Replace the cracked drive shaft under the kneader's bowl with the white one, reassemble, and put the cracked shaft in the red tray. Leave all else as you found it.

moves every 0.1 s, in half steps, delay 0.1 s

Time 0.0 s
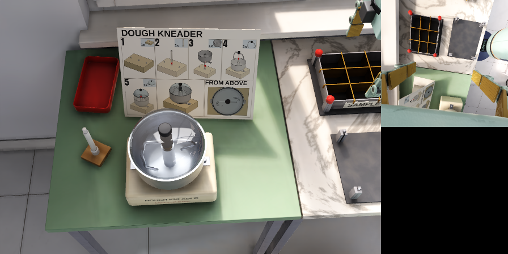C561 R604715409500600500505500400176e632554323

hold
B505500500
B516500500
B526499500
B528499500
B517500500
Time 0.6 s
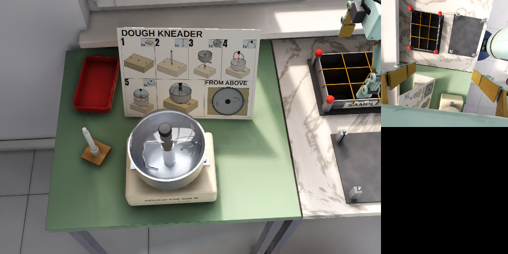C561 R596715409500600500505500400176e627554323

hold
hold
hold
hold
hold
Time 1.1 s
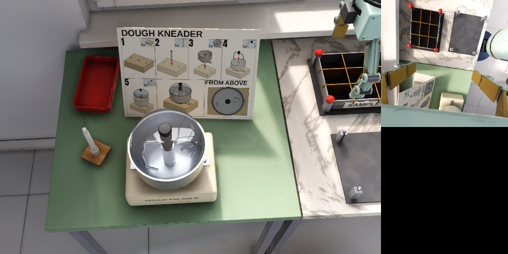C561 R594715409500600500505500400176e622554323

hold
R485498495500496500460
R465496491500492500460
R436494482500484500460
R414494474500476500500
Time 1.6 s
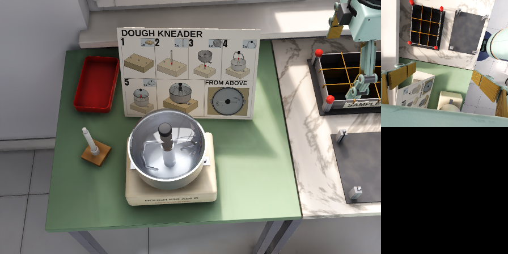C561 R587714407500600500511500401165e620554322

R397492470500472500460
R393490469498472501460
R392490467498472504460
R392492467498472504460
R392490467498472504460
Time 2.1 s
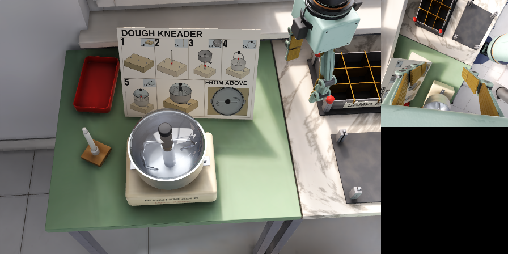C561 R563712400502600501533500406114e611555320

R390492469498472504463
R391490470497472505500
R392492467497472505500
R393492469497472505500
R392490467498472504500
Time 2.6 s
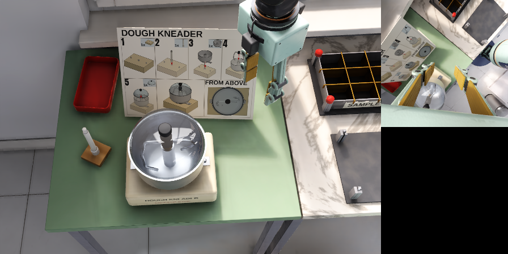C561 R533709391502600501558499418070e597558318

R392490467498472504500
R390492469498472504500
R391492470498472504500
R391492470498472504500
R393492469497472505500
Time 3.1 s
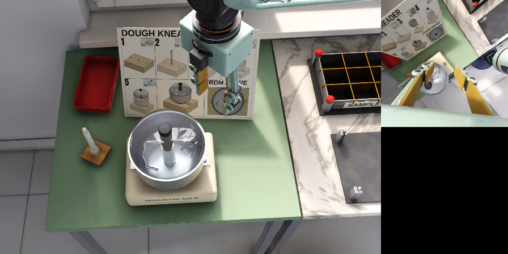C561 R508707383502600501574499433070e585561318

R393490469497472505500
R401492472498474504500
R411494474500476506500
R435496483500484506500
R460496490498490504500
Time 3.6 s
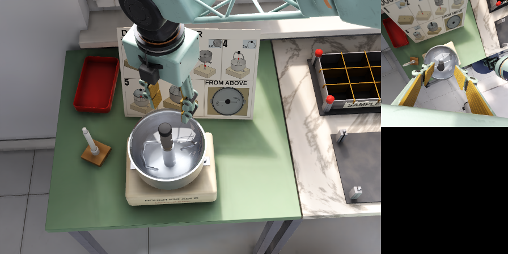C561 R482705375502600501588499453070e569568317

R480498496
R494498500500498503500
hold
R500500500500500503500
R500500500
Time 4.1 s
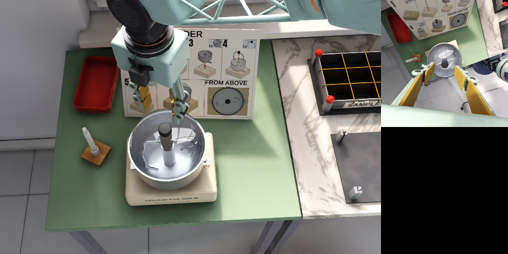C561 R480705375501600500589499455070e568568317

R500500500
hold
hold
R500512500500500500482
R500524500
R499540498
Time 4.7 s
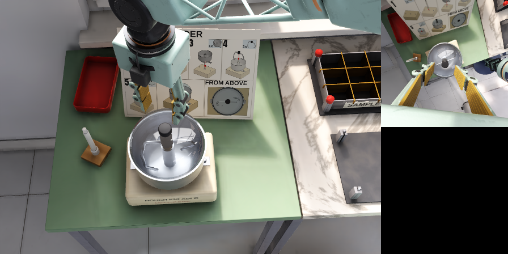C561 R480705375500600500589500455070e569568317

R500548497
R502552496
R500552497
R500550497
R500548497
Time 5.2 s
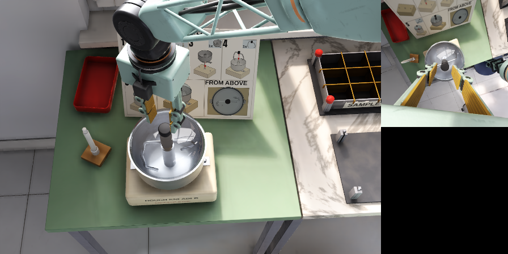C561 R480719374500600500589500455052e563572320

R500540497
R500528497
R502514499
hold
hold
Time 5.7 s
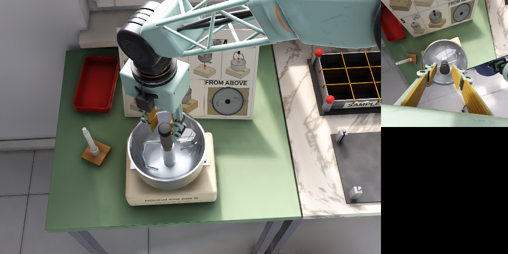C561 R480726373500600500589500455052e561574322

R498498501500500500460
R498500501500500500460
R500500500500500500460
R500500500500500500461
hold
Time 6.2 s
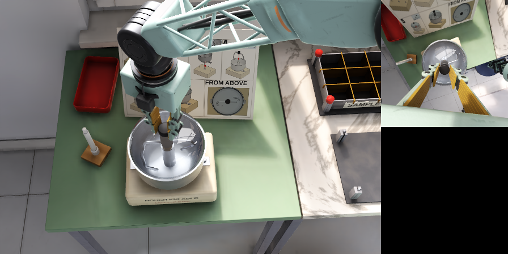C561 R480726374500600500589500455033e561574322

hold
hold
hold
R500490500
R500476500
R502450499
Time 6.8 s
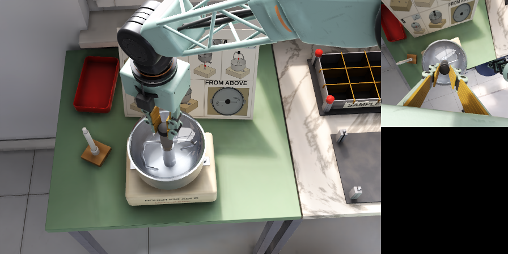C561 R479724374500600500589500455032e562573321

R502434499
R500430500
R498438501
R500456500
R500472500
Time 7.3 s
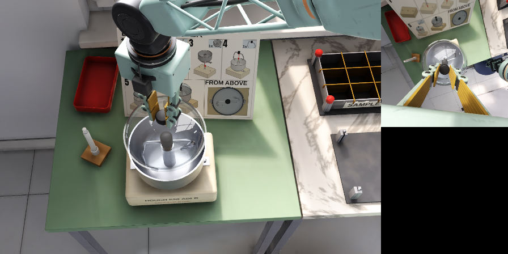C561 R480709373500600500589500455032e568569318

hold
R500496500
hold
hold
R516498500
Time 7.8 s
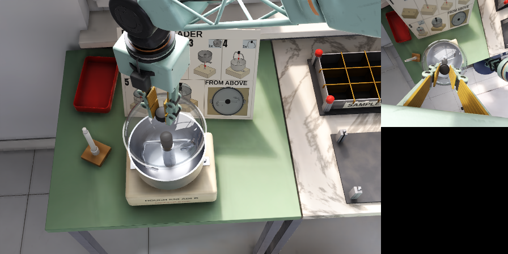C561 R480707374500600500589500455032e568568317

R536498498
R567498497
R592498496
R608498496
R614496496
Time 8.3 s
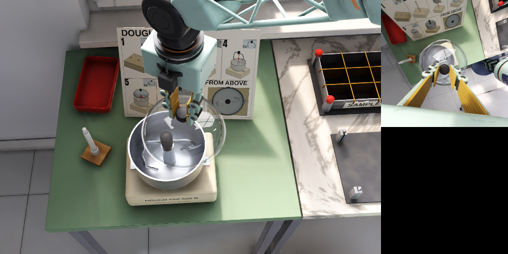C561 R497707373498600500589502455032e581561314

R612498497
R614500496
R612500497
R612504497
R606518497
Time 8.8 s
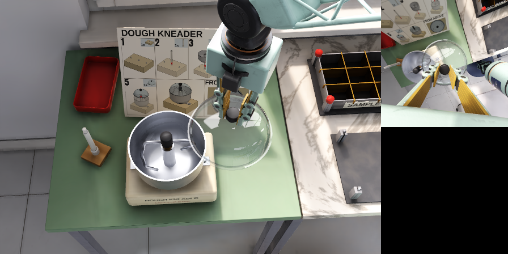C561 R523707372498600500589502455032e596555309

R597540498
R571570499
R545592500
R520608501
R507610499
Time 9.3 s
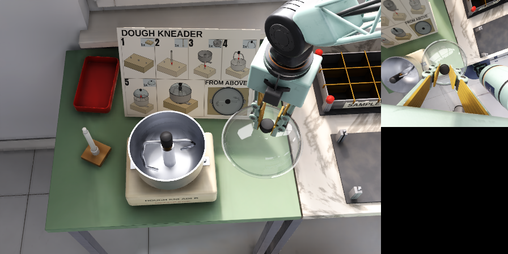C561 R542723372499600499589501455032e602554311

R500612500
R500612500
R498610501
R499610498
R499604498
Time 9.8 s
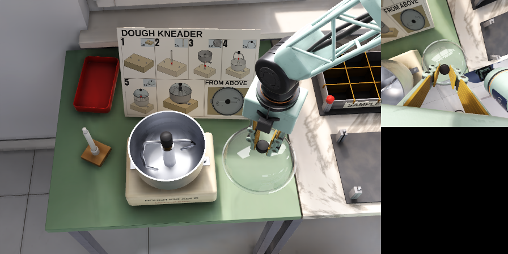C561 R543755372501600499589499455032e582567331

R500594500
R500572500
R500552500
R500536500
R500528500501500502530
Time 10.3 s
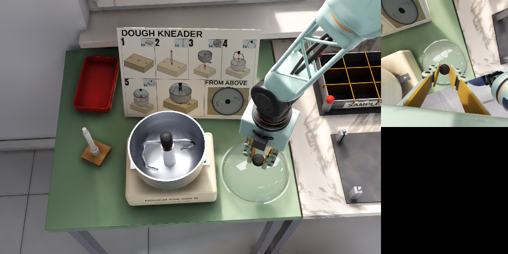C561 R543772372500600500589500455032e572577342

R500516500
R502506499500500500500
R500500500
hold
hold
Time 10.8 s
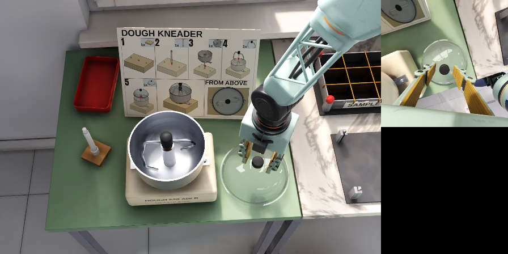C561 R543775372500600500589500455062e570579344

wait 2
R500484500
R497464500
R493436498503498497500
R487420498508496493500
R481422493515494487500
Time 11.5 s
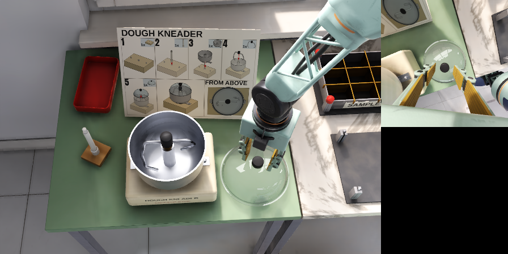C561 R542766372501600501590500455062e575572335

R472434492520492483500
R462448493524490479500
R459452493527490476500
R458456492531488475500
R455458491531488475500
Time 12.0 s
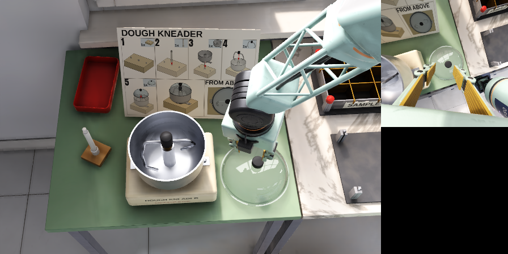C561 R534751370515597521592494462062e570567317

R455456491533488477500
R455458491533486477500
R454460490531484478500
R454462490533484479497
R452468491535484485500
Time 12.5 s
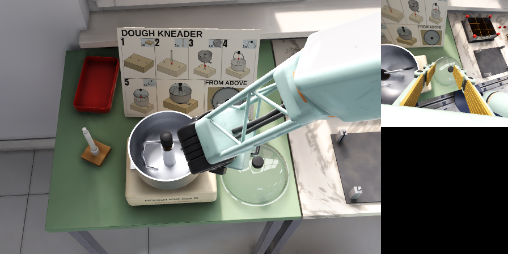C561 R523739367528584547594485471062e558570303

R454474490538484488500
R454480490539482493500
R454486490537480497500
R454490490535478501500
R455496491535478504500
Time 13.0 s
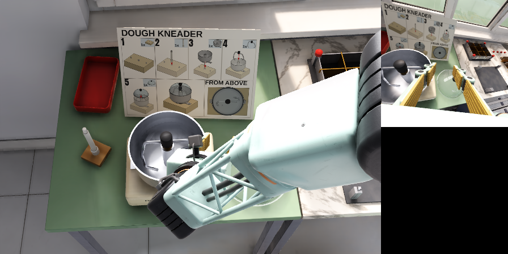C561 R512734365525566571597486479059e547575293

R457500490534476505500
R457502490534476505500
R458502489533476508500
R458504489533476508500
R460502490532474506500
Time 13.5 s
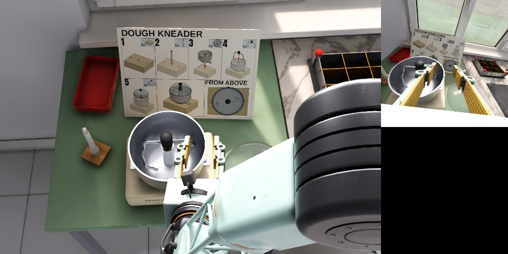C561 R500733362504541591600495497059e530587281

R457502490532474506500
R458502489533476508500
R458502489533476508500
R461504492531476508500
R464502492529478506500
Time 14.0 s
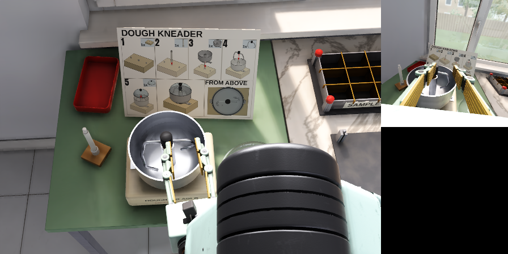C561 R490733360485518597599500515059e517600277

R472504492524484506500
R482504495518488505500
R490502498513492502500
hold
hold
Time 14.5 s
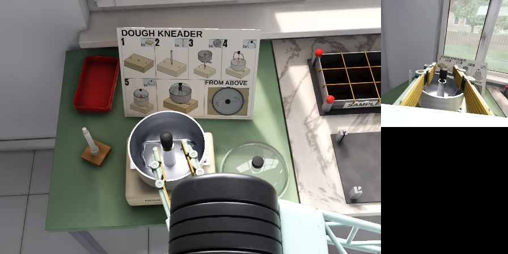C561 R484734358472501596596500528059e505615277

R503500500500500500500
hold
hold
hold
R498504510500500500493
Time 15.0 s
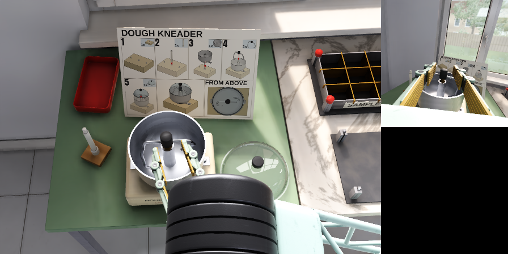C561 R484734358472500596596500528059e505615277

R494508521
R492514531
R491516532
R491516535
R491516535
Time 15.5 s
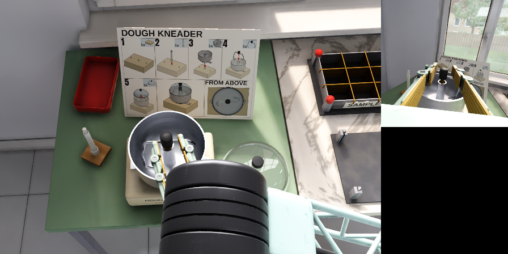C561 R482737365472500596596500528052e503619284

R494514529
R496512522
hold
hold
hold
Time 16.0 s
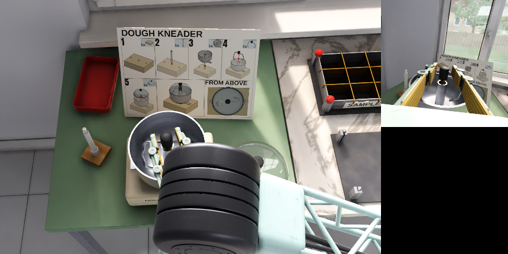C561 R481739370472500596596500528052e502621289

R500500500500500500460
R500500500500500500460
R500500500500500500460
R501500502500500500460
R500500500500500500466
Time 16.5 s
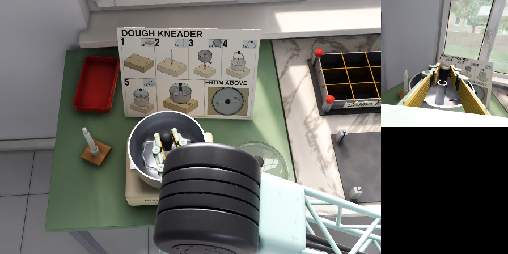C561 R481739370472500596596500528031e502621289

R500500500
R500500500
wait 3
R500484500
R500466500
R500442500
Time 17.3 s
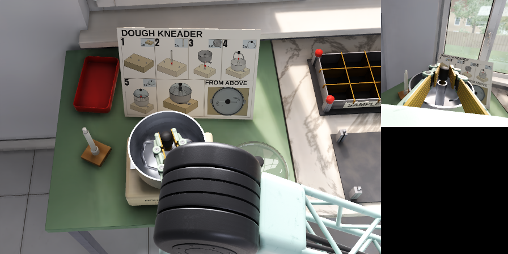C561 R481737370472500596596500528031e504618289

R500424500
R501402502
R500390500
R500392500
R500404500
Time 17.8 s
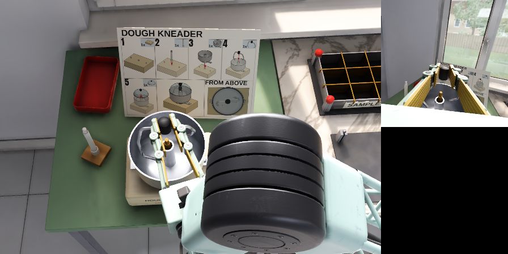C561 R481715370472501596596500528031e523594287

R500430500504500502500
R500456500
R499480498
hold
hold
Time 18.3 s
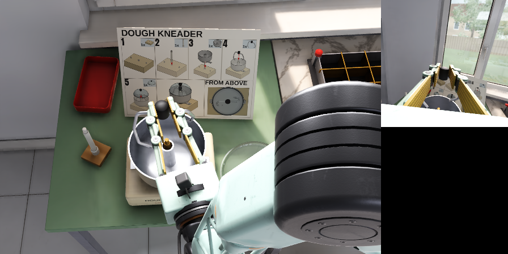C561 R481701370472500596596500528031e531587286

hold
R490498501496502501500
R474498501487506503500
R455498500476512505500
R438498499470514508500
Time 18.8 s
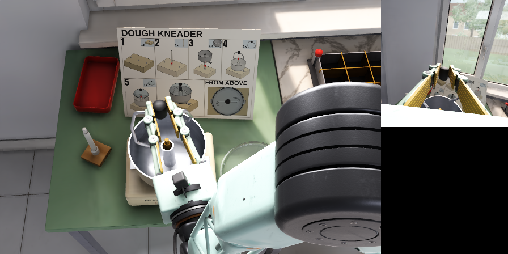C561 R478702370475504597597503525031e533585284

R426496498464514510500
R422496496461514510500
R425494496461512510500
R424498498462512512500
R429504501464512513500
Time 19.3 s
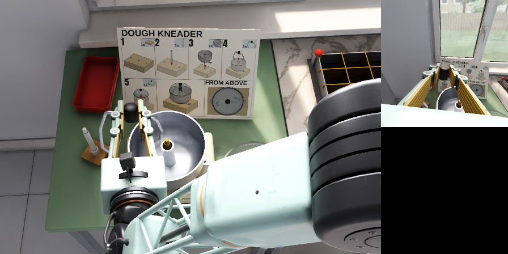C561 R461701370490529595599514507031e538580282

R432514498464512513500
R438524499464512513500
R442536500465514512500
R449550502465514512500
R455560500467514513500
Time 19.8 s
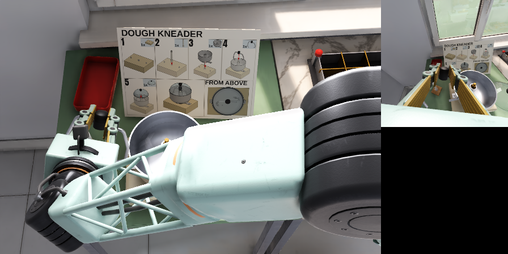C561 R443707369500560580596522483031e534585289

R459566499465514515500
R460570500464516513500
R460572500462516512500
R460574500462516512500
R460574500462516515500
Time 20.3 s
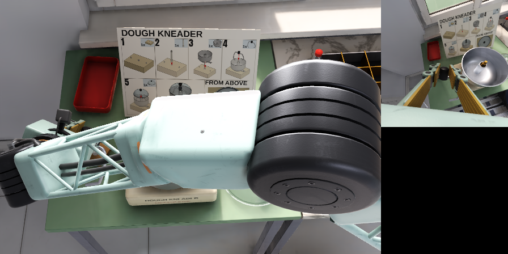C561 R431724368505581558590522462031e525595299

R462572502462516515500
R463572500464516513500
R463574500462516512500
R464582502462516512500
R469590501462518515500
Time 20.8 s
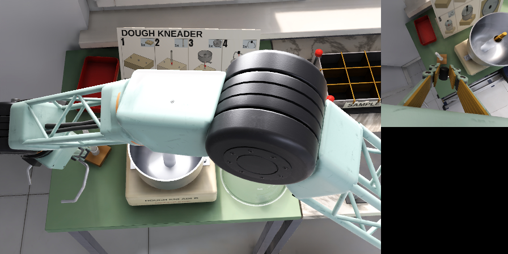C561 R421743368504595530580515442031e516608313

R479602500464518513500
R490612501467516513500
R498622501468514512500
R504624502472512511500
R506616500483508507500
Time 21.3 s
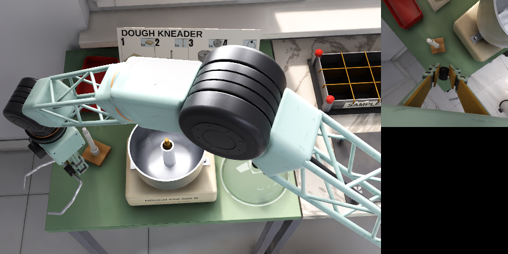C561 R416770368498600502570503429031e510625328

R506604500491504505500
R507582499
R506560500
R504538499
R504528499
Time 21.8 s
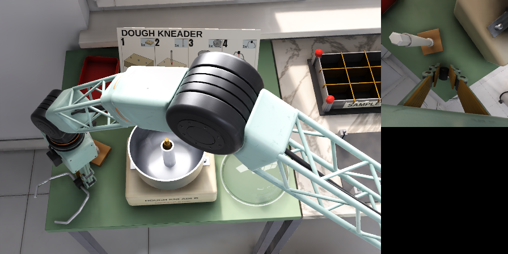C561 R416790368495600496568500427031e506635333

hold
R503506500
hold
hold
R502504499499500498523
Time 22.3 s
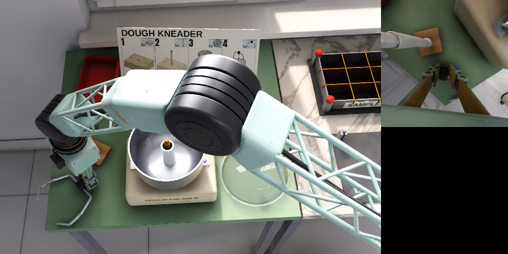C561 R416793368495600496568501427030e506636333

hold
hold
hold
hold
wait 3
R500484500
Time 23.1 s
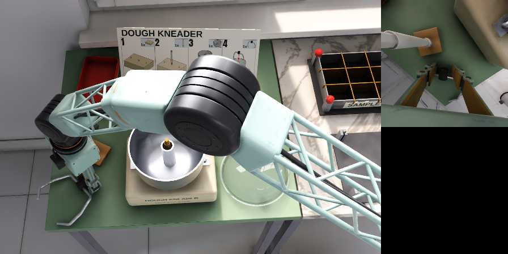C561 R417794368495600495568500427054e505637333

R500464500502500499500
R500430500
R498408501503500497500
R500390500
R499388498502500496500
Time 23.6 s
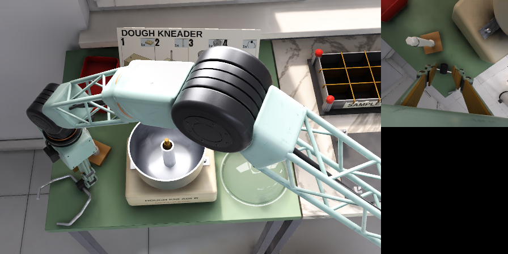C561 R417779368495600497568501427054e509630331

R500388500502500496500
R500386500502500496500
R503388500502500496500
R507388502500500494494
R523394501500500494500
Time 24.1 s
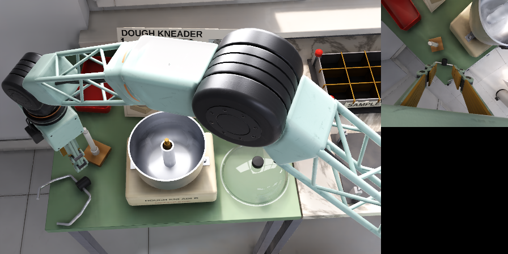C561 R417750368497600499568501427054e516615326

R542402506500500494500
R570420507502500496500
R591444510
R606472508
R611490509
